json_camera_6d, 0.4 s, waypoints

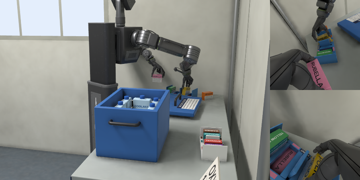R 384 -21 2293, -15 96 22, 57 -10 82, 69, tips 13 -2 105, 20 80 106, 5 80 105, -8 36 47, -18 35 43. L 182 -113 2404, -6 100 -2, -99 -6 12, 74, tips 12 4 105, 21 -84 106, 5 -80 105, -8 -35 47, -18 -35 43. Base. Camera 580, 0 -97 -23
{"right": {"position": [0.384, -0.021, 2.293], "rotation": [-0.810, -0.244, 0.533, 0.568, -0.102, 0.817], "gripper": 0.069, "thumb": [0.013, -0.002, 0.105], "index": [0.020, 0.080, 0.106], "middle": [0.005, 0.080, 0.105], "ring": [-0.008, 0.036, 0.047], "little": [-0.018, 0.035, 0.043]}, "left": {"position": [0.182, -0.113, 2.404], "rotation": [-0.114, -0.031, -0.993, -0.992, -0.059, 0.116], "gripper": 0.074, "thumb": [0.012, 0.004, 0.105], "index": [0.021, -0.084, 0.106], "middle": [0.005, -0.080, 0.105], "ring": [-0.008, -0.035, 0.047], "little": [-0.018, -0.035, 0.043]}, "base": [0.000, 0.000, 0.000]}

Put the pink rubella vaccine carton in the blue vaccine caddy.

{"right": {"position": [0.385, -0.012, 2.297], "rotation": [-0.803, -0.282, 0.525, 0.572, -0.121, 0.811], "gripper": 0.053, "thumb": [0.014, 0.008, 0.106], "index": [0.019, 0.076, 0.106], "middle": [0.004, 0.072, 0.105], "ring": [-0.008, 0.037, 0.047], "little": [-0.018, 0.035, 0.043]}, "left": {"position": [0.222, -0.143, 2.394], "rotation": [0.198, 0.014, -0.980, -0.980, -0.010, -0.198], "gripper": 0.059, "thumb": [0.014, -0.009, 0.107], "index": [0.019, -0.079, 0.107], "middle": [0.005, -0.076, 0.105], "ring": [-0.009, -0.036, 0.046], "little": [-0.018, -0.035, 0.042]}, "base": [0.000, 0.000, 0.000]}
